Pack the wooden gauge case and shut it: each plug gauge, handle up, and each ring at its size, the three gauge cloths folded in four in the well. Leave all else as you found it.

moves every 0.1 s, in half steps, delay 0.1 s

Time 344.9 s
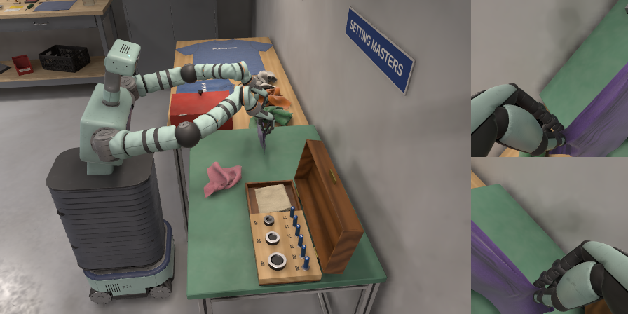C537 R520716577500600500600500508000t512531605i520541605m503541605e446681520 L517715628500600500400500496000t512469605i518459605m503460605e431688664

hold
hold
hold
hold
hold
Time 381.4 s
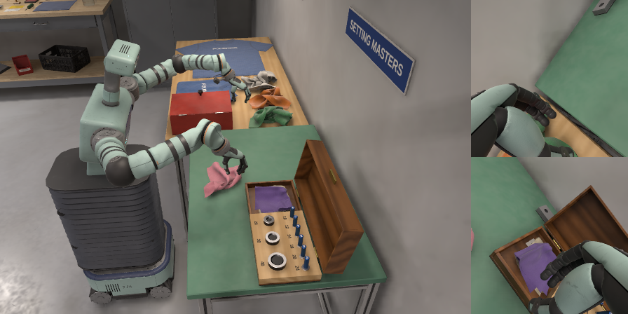C537 R488708502492600498596508526024t512521604i518558605m504558605e405675462 L493713642500600500401500514039t512487605i518434605m503435605e415688692

hold
hold
R497494503
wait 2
R495498503t500499500i500501500m500501500 L491498488t500498500i500501500m500501500
R489502505t500495500i500505500m500505500 L484500473500502500500t500496500i500502500
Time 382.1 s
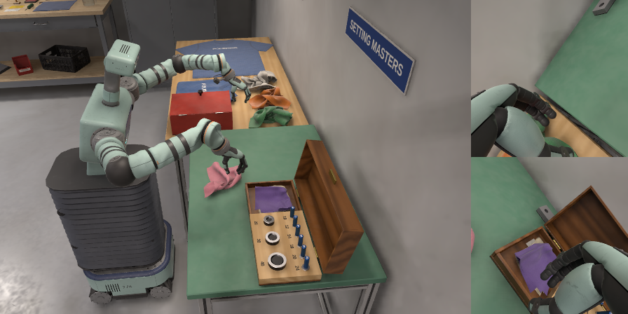C537 R488708502492600498596508526025t512521604i518558605m504558605e405675462 L493713640500600500401500513039t512486605i518434605m503435605e415688692

R483504506 L479502460500504500500t501492499i500505500m500502500
R479506509500498498500i500504500m500504500 L474502450500506500500t500498500i500501500m500501500
R476506510502498498500 L468502442500506500500t500501500i500501500m500501500
R474506510 L465504436500506500500
R474508510500500498500 L465504436498506500500
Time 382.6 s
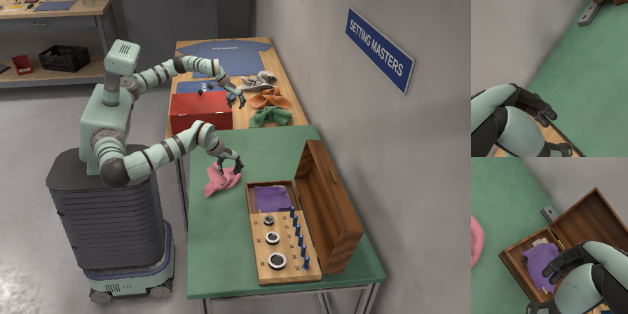C537 R482710504493600498596507527034t512516604i518563605m504563605e400675460 L486715626500600501402500518034t513483605i518437605m503436605e418687688

R476508510 L466504434498506500500
R476508512502500498500 L466504434500506500500t500501500
R474508512 L465504436500506500500
R474508510 L465504434498506500500
R474508510502498498500 L465504434498506500500
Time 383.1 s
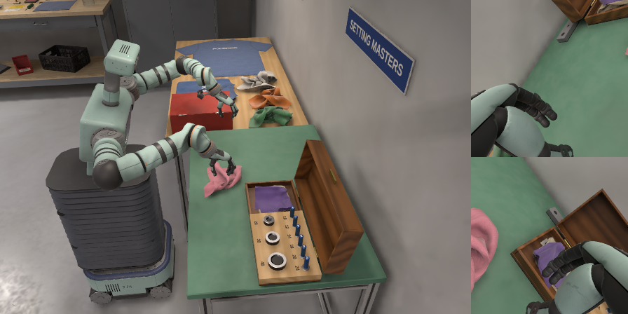C537 R476714507495600499596505527034t512516604i518563605m504563605e395675458 L477717607500600500403500524035t513484604i518437605m503437605e424685680

R474508512 L467504436500506500500
R474506512 L467504436500506500500
R476508510500500498500 L465506436500506500500
R476508510 L465504436500506500500
R474508512502500498500 L465504436498506500500
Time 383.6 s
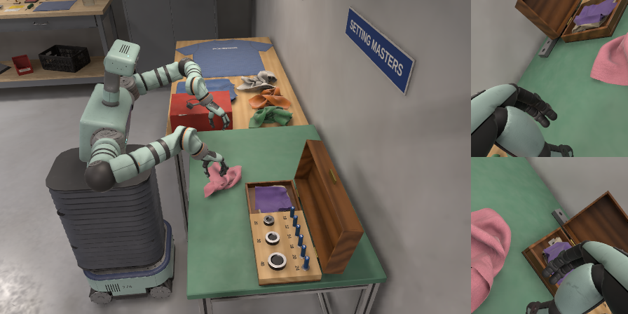C537 R470717509497600499596503527034t512516604i518563605m504563605e391675456 L469719590500600501404500529035t513484604i518437605m503437605e428683670

R474508512 L465504434498508500500
R474508512500498498500 L467504436
R474508512 L467504438500506500500
R476506510502500498500 L468504442500506500500
R479504509 L472502447498506500500
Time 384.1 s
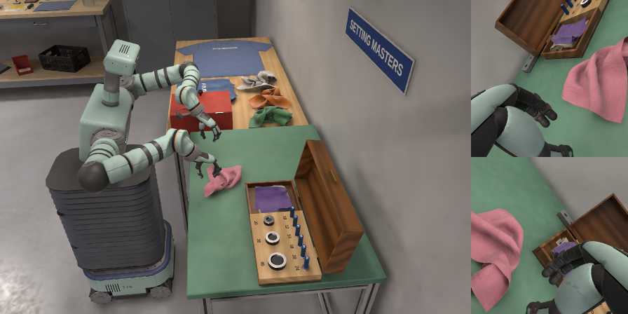C537 R463720512500600500596500528034t512516604i518563605m504563605e385675455 L459721570500600501406500535035t513484604i518437605m503437605e433681653

R483504508 L476502458
R487502507 L481500471
R493500506 L489498486500502498500
hold
R497496503 L498498502
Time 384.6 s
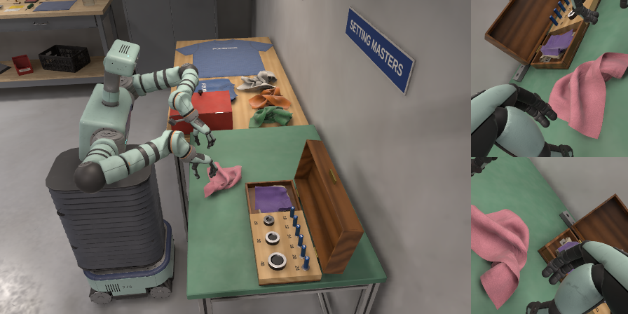C537 R461721513500600500596500528034t512516604i518563605m504563605e384675455 L456722562500600500407500537035t513484604i518437605m503437605e433680646

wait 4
L497496503
hold
hold
R498498502500506500500t500503500i500497500m500497500 L498500500t500497500i500503500m500503500
R500502502500512502500i500498500m500499500 L500504498t500498500i500502500m500501500
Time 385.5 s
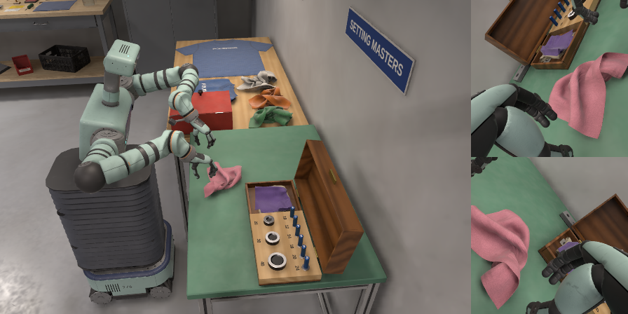C537 R460721513500600500596500527034t512516604i518563605m504563605e384675455 L456722563500600500407500537035t513484604i518437605m503437605e433681646

R502504502501518506500t501507499i500496499m500498499 L502506498500498500500t501493499i500504499m500502499
R502506502504524507500t501500500i500499500m500499500 L503508495t500499500i500501500m500501500
R503508503504528507500t500503500i500497500 L503510493500498500500t500496500i500503500m500502500
R503510503502530508500t500500501i500499501m500499501 L503510493500496500500t499500500i500501500
R503510503502530508500t500502500i500499500 L503510493t500499500m500501500
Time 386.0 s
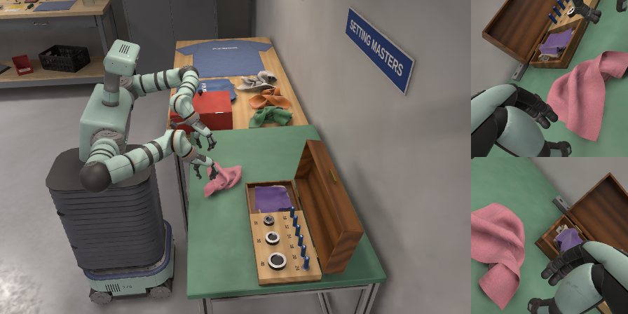C537 R461724513495600503599505509028t513520604i518560605m504561605e388675456 L457725561500600500407500536028t513480604i518440605m503439605e434682645

R503508503502532508500t500507498i500496499m500497499 L503512493498498498500m500502500
R503508503502532510500t500499500i500500499m500498500 L505512493498498498500m500501500
R503510503502530510500i500501500m500499500 L505510493500496500500
R503510503502530508500e529496510 L503510493
R502510502504532507500e529498512 L503512493500498500500
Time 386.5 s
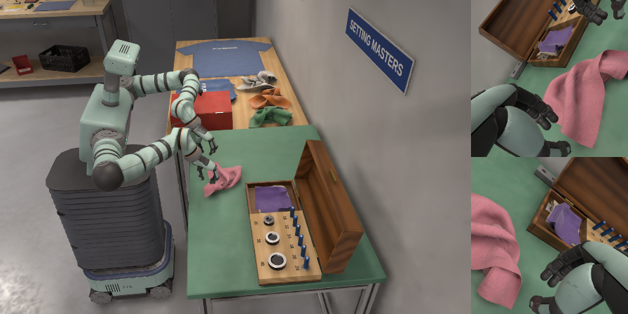C537 R463728514487599509596515476024t513521604i518558605m504558605e398676458 L459729558500600500405500532025t513480604i518442605m503441605e434685641

R502508502504532507500e529502512 L503512495500496500500
R502510502502530510500 L503512493
R503510503502530510500 L505512493500498498500
R503508503502532508500 L505510493500498498500
R503508503502532508500 L503510493500496500500
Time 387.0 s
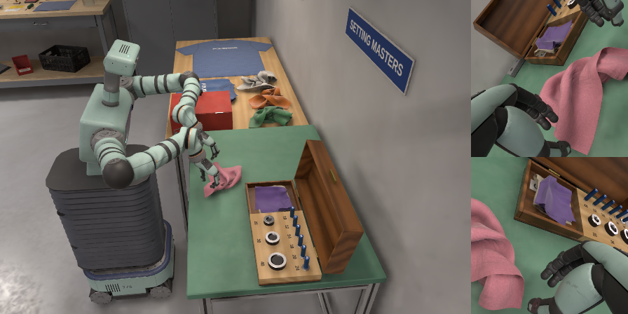C537 R464731514482597517583524449026t513520605i518559605m504558605e405676461 L461733556500600500405500530025t513480604i518442605m503441605e435687638

R503510503502530508500 L503510493
R501510504504530507500 L503512493500498498500
R500510502504530509500 L503512495498496498500
R502512502502528508500 L501512496
R502514502501524506500 L501512496500498500500
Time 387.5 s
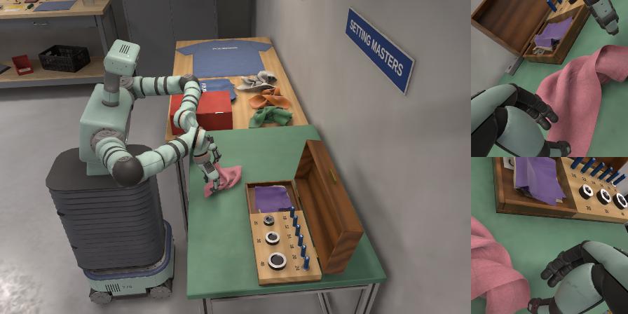C537 R465735515480595526562532428026t513520605i518559605m504558605e411677464 L462737554500600500404500527025t513480604i518442605m503441605e435690635

R498522502501514504500 L503512495
R497526503 L503512495500498500500
R498526502 L501514496
R498524500 L502514498
R497518503 L502512500
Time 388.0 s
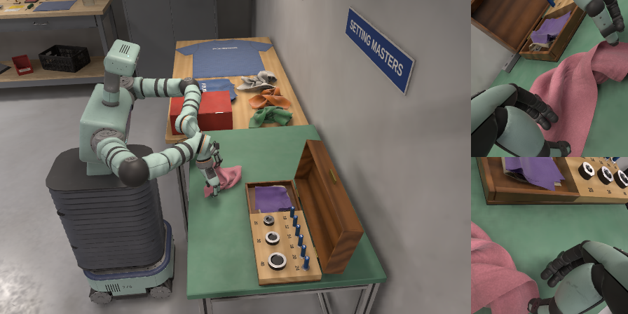C537 R466742515480594528554534423026t513520605i518559605m504558605e413678465 L463741552500600500403500526025t513480604i518442605m503441605e435692633

R497514503 L500514500
R495508505 L500514500
R494500508 L500510500
R492498510 L498506500
R492496510 L498504500
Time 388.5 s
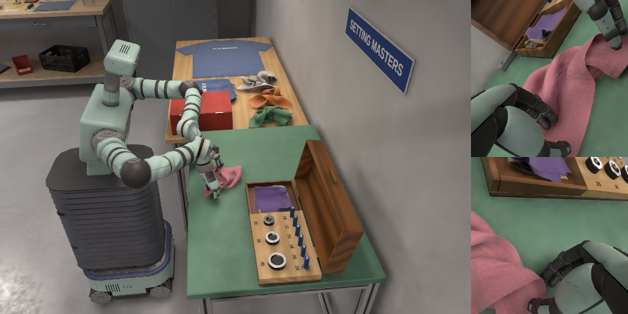C537 R465746516480594528554534423026t513520605i518559605m504558605e414680465 L464746552500600500403500526025t513480604i518442605m503441605e435695632

R494496508
L498498502
L498498502
hold
Rt500503500i500498500m500497500
R497496503t500506500i500496500m500495500
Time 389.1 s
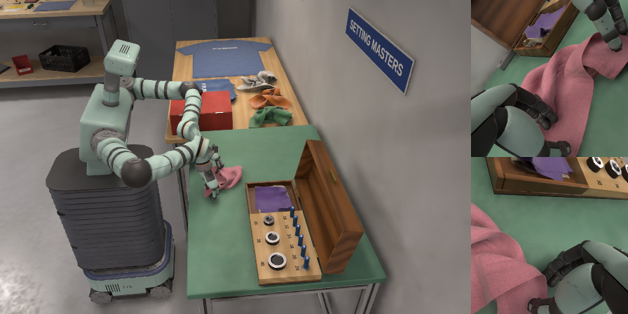C537 R464746517480594528554534423025t513520605i518559605m504558605e414680466 L464747552500600500403500526025t513480604i518442605m503441605e435696632

Ri500496500m500495500
R497496505t500505500i500496500m500495500
R495496505t500505500i500496500m500495500
Rt500505500i500496500m500495500
Rt500505500i500495500m500495500
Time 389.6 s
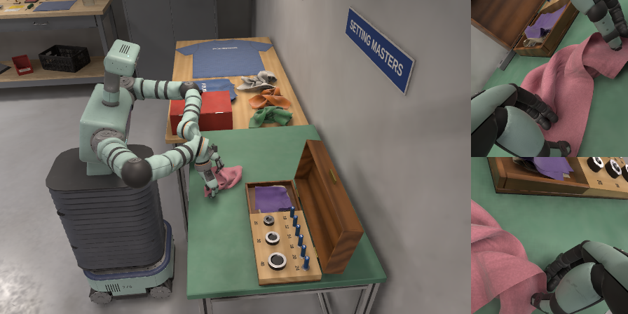C537 R464746518480594528554534423012t513527605i518553605m504551605e414680466 L464747552500600500403500526025t513480604i518442605m503441605e435696632

Rt500505500i500495500m500495500
Rt500505500i500495500m500495500
Rt500505500i500495500m500495500
Rt500505500i500495500m500494500
Rt500506500i500495500m500494500
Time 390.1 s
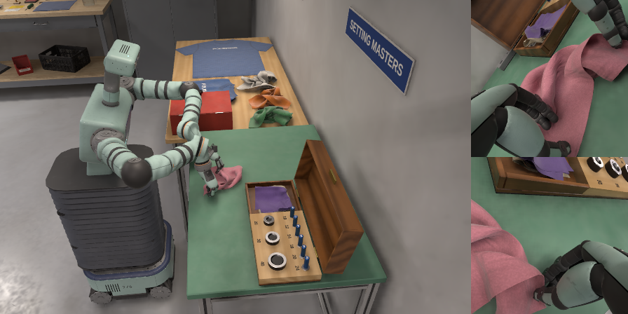C537 R464746517480594528554534423000t513533605i518546606m504544606e414680466 L464747552500600500403500526025t513480604i518442605m503441605e435696632

Rt500507499i500494499m500494499
Rt499506499i500493498
Rt500508498m500496498
Rt500512496i499492497m500496498
Rt501516494i498490496m501495497
Rt501516495i498489496 L498500500
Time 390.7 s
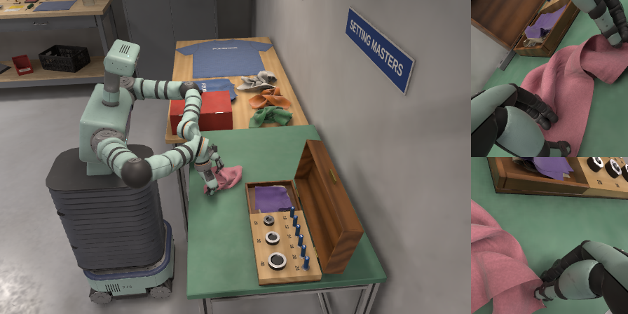C537 R464746517480594528554534423000t513536605i518544606m503538605e414680466 L464747552500600500403500526025t513480604i518442605m503441605e435696632

hold
Rm500496498 L497500503
L497500503
R498496502 L498500502
hold
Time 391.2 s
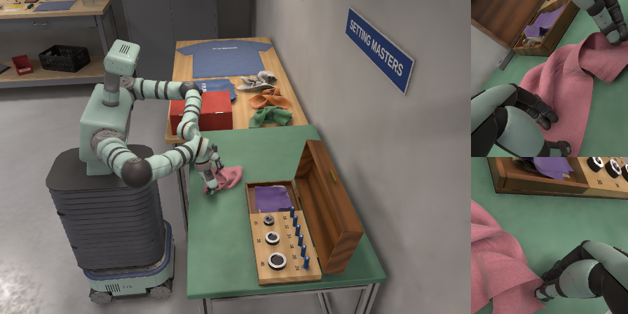C537 R464746518480594528554534423000t513536605i518544606m504537605e414680466 L464748551500600500403500526025t513480604i518442605m503441605e435696632

L498500502t500501500
L498502502
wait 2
L498502500t500499500
Lt500495500i500503500m500501500
Lt501491498i500505499m500503499
Lt501491498i500505499
Lt500495499
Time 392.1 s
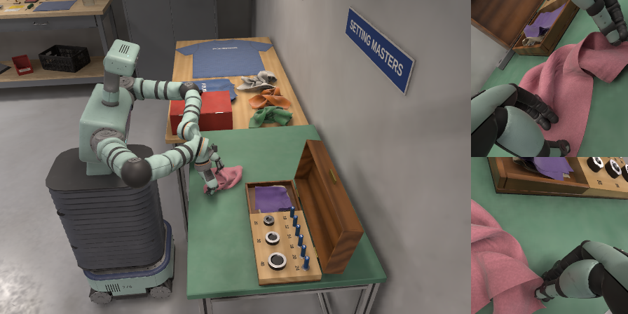C537 R464746518480594528554534423000t513536605i518544606m504537605e415680466 L464748551500600500403500526021t513477604i518444605m503442605e435697632

L497502503t500496499i500503500m500502500
hold
L497502503t500497499i500502500m500502500
Lt500497500i500502500m500502500
L496504501500500500500i500502500m500502500
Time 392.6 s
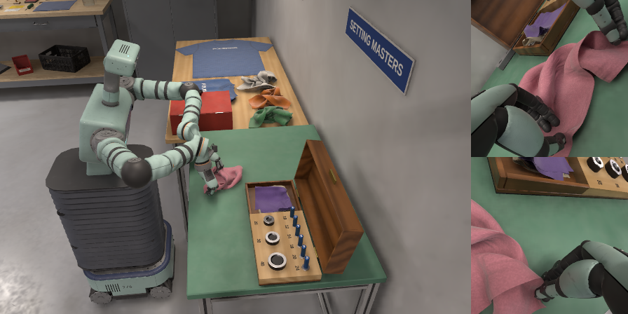C537 R464746518480594528554534423000t513536606i518543606m504537605e415680466 L464748552501600500403501526009t514469602i518449604m503446604e435697632

Lt500498500
L497504503t500498500i500502500m500502500
Lt500498500
hold
Lt500498500i500501500m500502501
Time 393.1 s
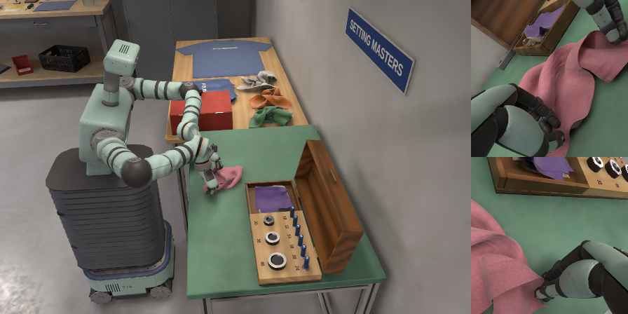C537 R464746518480594528554534423000t513536606i518543606m504537605e415680466 L464748551501600500403501526004t514467602i518452603m503448604e435697632

Li500501500
Lt500498499i500502500m500502500
hold
Lt500498499m500501500
Lt500498500
hold
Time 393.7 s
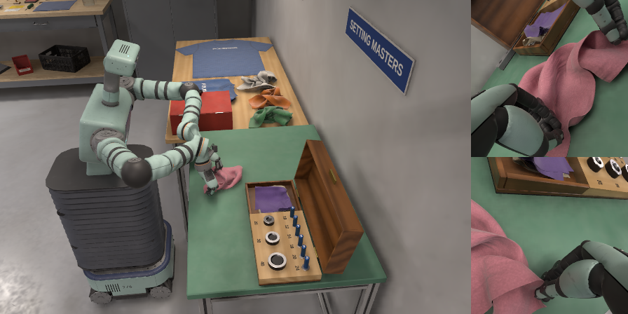C537 R464746518480594528554534423000t512536605i518543606m504537605e415680466 L464748552501600500403501526000t514465602i518454603m503451604e435697632

hold
Li500501500m500501500
Lt500498499
Lm500502500
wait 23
R498492502500496500500 L497498503
R500488502500492498500 L497490503i500501500
R500484502498490498500 L497482505t500497499
R498480502498488498500 L497474505i500502499
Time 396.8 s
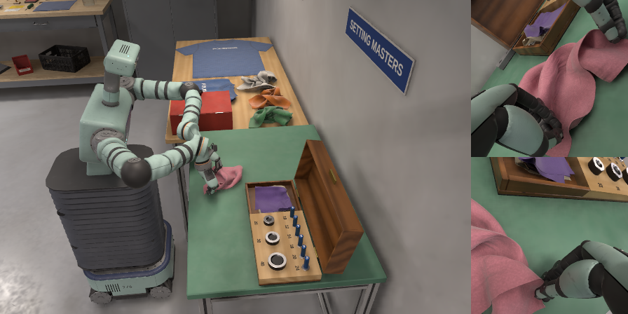C537 R464745518480594527558533425000t513536605i518543606m504537605e414679465 L464747552500600500403500526000t514464602i518454604m503452604e435696633

R498478502498486498500 L497472505
R500482502498488498500 L497478505t499504503i500500502m500502502
R500490500
R498496500 Lt499502502i500501501m500503501
Lt500498501i500505500m500505500
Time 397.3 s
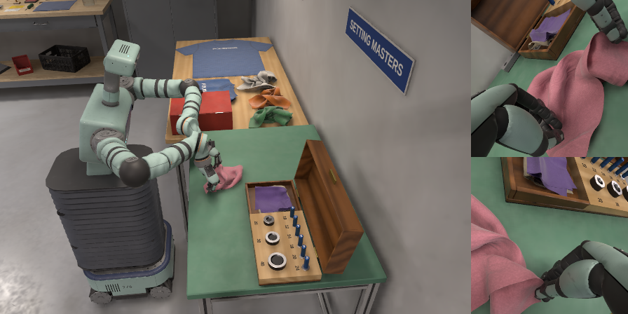C537 R464741517479595523564532430000t512536605i518543606m504537605e413678465 L464743552501600500403501526000t513467604i518454606m503454605e435693633

Lt500496501
Lt500497499i500503499m500501499
Lt501492497i499507497m500503498
Lt500496499i500504499m500502500
Lt501494499i500503499m500502500
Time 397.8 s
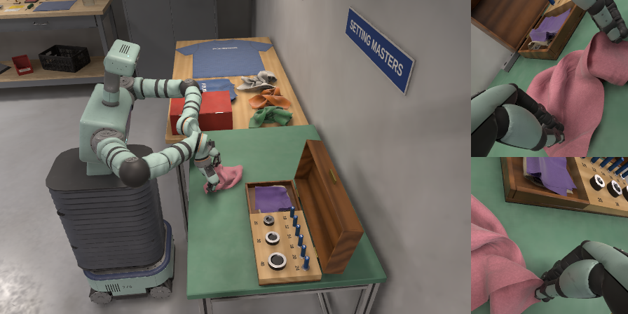C537 R464741518479595523564532430000t512536605i518543606m504537605e413678465 L464743552501600500403501526000t512465604i518459605m503458604e435693633

hold
Lt501496499i500501500
Lt501497499i499500500m501500500
Lm501500500
Li499502499m500501500
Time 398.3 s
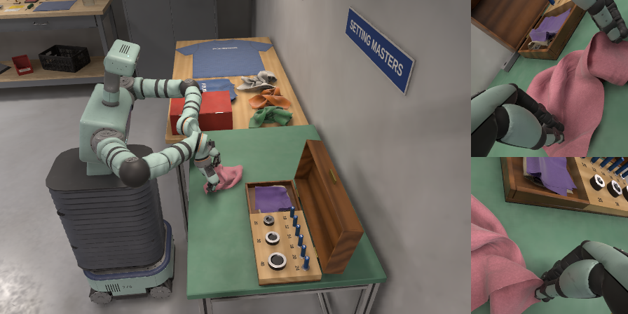C537 R464741518479595523564532430000t512536605i518543606m504537605e413678465 L464743552500600500403500526000t512465605i518457606m504458605e435693633

Lt501496499
Li500503499
Lt501495499i500503499m500501499
Lt501496499
Li500503499
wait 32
Li500502499
hold
hold
Li500503499
hold
Li499503499
hold
hold
hold
hold
hold
hold
hold
hold
Li500503499
hold
hold
hold
hold
hold
hold
hold
hold
hold
hold
hold
hold
hold
hold
hold
hold
hold
hold
hold
hold
hold
hold
hold
hold
hold
Lt501496499i499504499
hold
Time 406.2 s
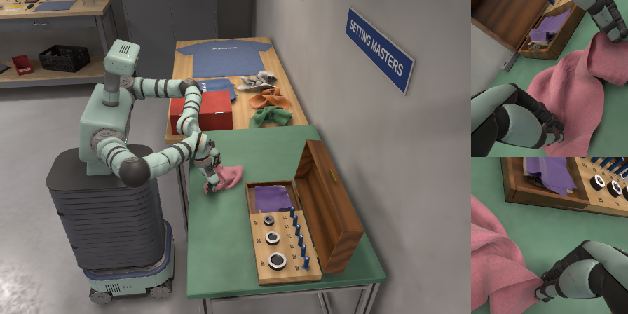C537 R464741518479595523564532430000t513536605i518543606m504537605e413679465 L464743552500600500403500526000t512464605i518457606m503458605e435693633

hold
Lt501497499i499503499
Lt500498499i500502500m500501500
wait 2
Lt501496498i500502499
Li499503499m500501499
Lt501495499
Lt501494499i499504499
hold
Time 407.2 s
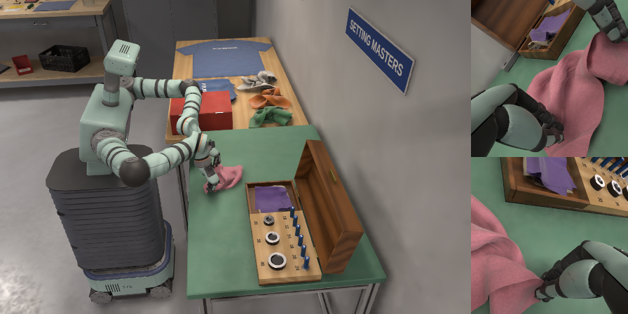C537 R464741518479595523564532430000t513536605i518543606m504537605e413679465 L464743552500600500403500526000t512465605i518457606m503458605e435693633

Lt501496499i500503499
Lt501498499i500502499
Lm500501500
Lt501498499i500501500
L498496502500502500500t500504500i501493501m500494501
L498496500500504500500t500515500i501483502m500485501
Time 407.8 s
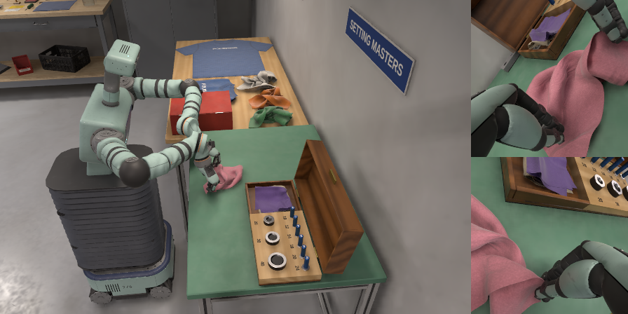C537 R464741518479595523564532430000t513536605i518543606m504537605e413679465 L464743552500600500403500526000t512466605i518458605m503458605e435694634

L498496500500506500500t501523500i501477501m500476501
L498498500500510500500t501521499i500478499m500482499
L498498500500510498500t501512499i499486498m500488499
L498496500500510498500i499492498m500494499
L498496500500512500500
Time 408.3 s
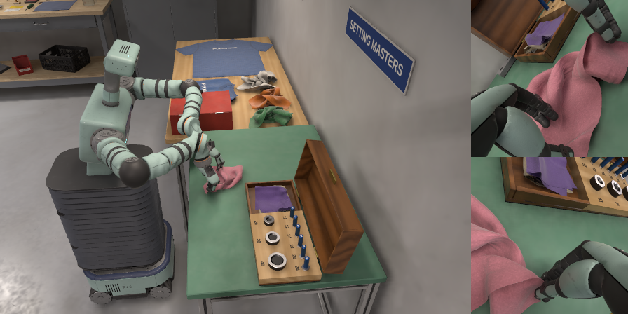C537 R464741518479595523564532430000t513536605i518543606m504537605e413679465 L464743552501600500406501533040t513488604i518434606m503435605e435695635

L498498500498512500500t500501500
L498498502498512500500
L498498502500510500500
L498498500500510500500
L498496500500510500500
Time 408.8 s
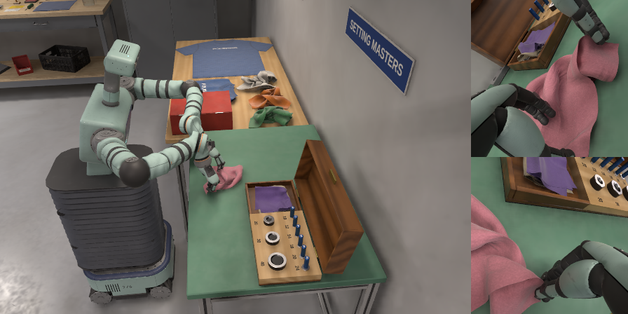C537 R464741518479595523564532430000t513536606i518543606m504537605e413679465 L465743552501600500409501542044t513489604i518432605m503432605e435696637

L498496500500506500500
L498498500500504500500
L497506503500504500500
L497512503
L498514500
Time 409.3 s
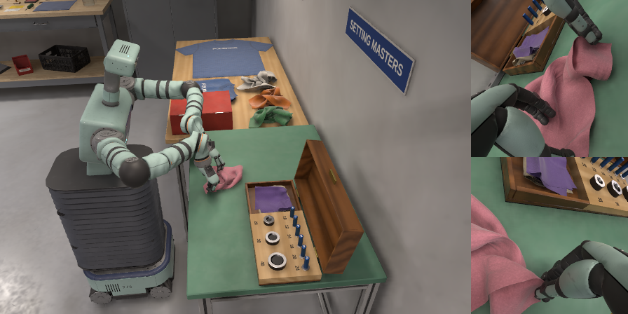C537 R464741518479595523564532430000t513536606i518543606m504537605e413679465 L465745552500600500412500548044t513489604i518432605m503432605e435698638

L498512500
L498506502
hold
L497498503
hold
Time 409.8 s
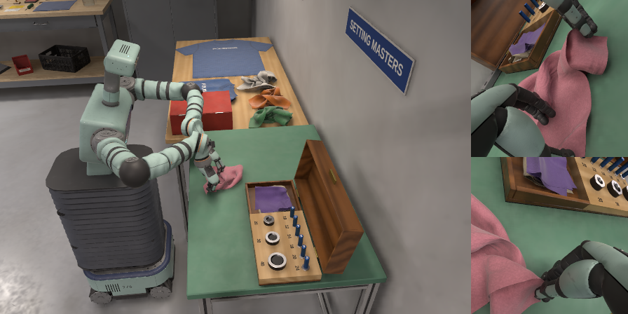C537 R464741518479595523564532430000t513536606i518543606m504537605e413678465 L465747552500600500412500548044t513489604i518432605m503432605e435700638

hold
hold
L498500502
L498502502
L498502500
L498502500
